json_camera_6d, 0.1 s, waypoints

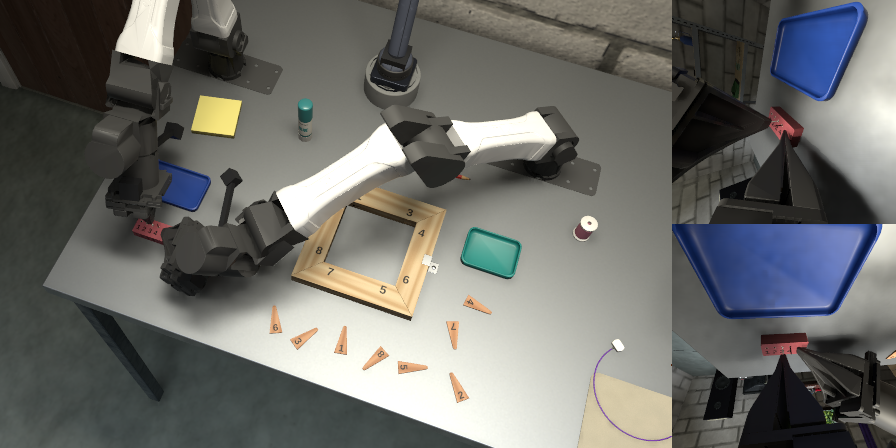R -296 -12 1167, -10 84 54, 99 12 -1, 0. L -271 13 1174, -82 1 57, 49 52 70, 0. Camera 1084, 4 -45 -89
{"right": {"position": [-0.296, -0.012, 1.167], "rotation": [0.077, -0.531, 0.844, 0.992, 0.121, -0.014], "gripper": 0.000}, "left": {"position": [-0.271, 0.013, 1.174], "rotation": [0.284, -0.855, 0.433, 0.490, 0.518, 0.701], "gripper": 0.000}}

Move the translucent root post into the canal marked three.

{"right": {"position": [-0.296, -0.011, 1.169], "rotation": [0.076, -0.530, 0.845, 0.993, 0.120, -0.014], "gripper": 0.000}, "left": {"position": [-0.271, 0.013, 1.174], "rotation": [0.280, -0.857, 0.433, 0.501, 0.515, 0.695], "gripper": 0.000}}
